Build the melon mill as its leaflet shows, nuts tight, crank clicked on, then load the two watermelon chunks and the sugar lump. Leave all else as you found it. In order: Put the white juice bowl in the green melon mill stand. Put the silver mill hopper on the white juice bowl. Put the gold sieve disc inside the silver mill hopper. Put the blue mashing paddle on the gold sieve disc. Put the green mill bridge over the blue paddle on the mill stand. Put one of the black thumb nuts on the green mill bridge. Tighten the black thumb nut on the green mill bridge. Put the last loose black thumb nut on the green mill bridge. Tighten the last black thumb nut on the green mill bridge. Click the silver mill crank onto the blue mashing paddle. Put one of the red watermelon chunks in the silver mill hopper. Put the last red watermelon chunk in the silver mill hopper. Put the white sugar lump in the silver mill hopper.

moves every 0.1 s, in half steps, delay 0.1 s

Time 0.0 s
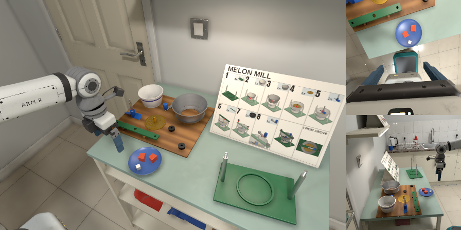C542 R435627364500600500578500438110e382554289

hold
R500496500
R500488500e500488500
R500474500e500474500
R500462500e500460500
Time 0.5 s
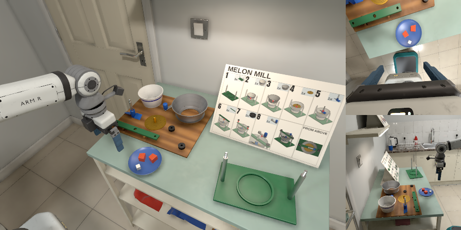C542 R435624364500600500578500438110e382551289

R500452500e500456500
R500444500e498454499
R500448500e498456499
R500454500e500456500
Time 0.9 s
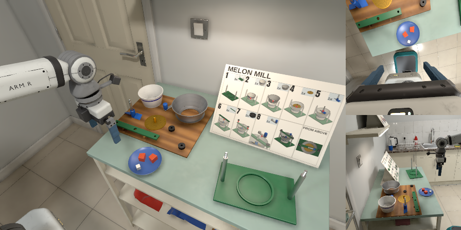C542 R435614364500600500578500438110e382542289

R500458500e500456500
R500458500e500456500
R500456500e500456500
R500456500e500456500
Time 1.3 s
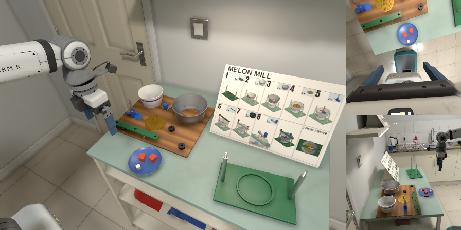C542 R435605364499600500578500438110e382533289

R500456500e500456500
R500454500e500456500
R500456500e500456500
R500458500e500456500
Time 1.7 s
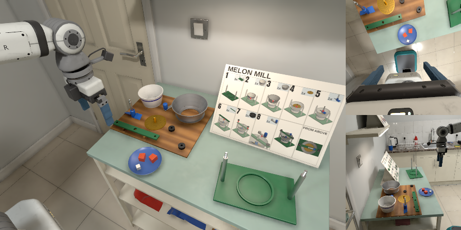C542 R435595364500600500578500438110e382524289

R500458500e500456500
R500456500e500456500
R500460500e500456500
R500470500e502456501
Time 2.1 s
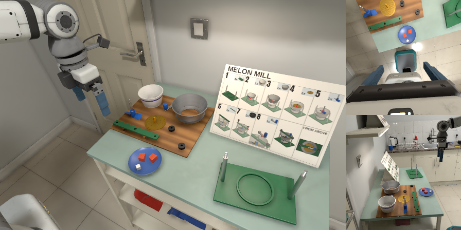C542 R435587364500600500578500438110e382515289

R500482500e502472501
hold
hold
hold
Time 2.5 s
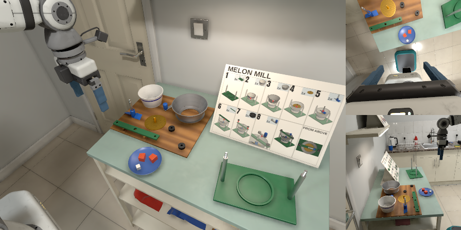C542 R435585364500600500578500438110e382511290

hold
hold
B506500493
B517500481
B528499465
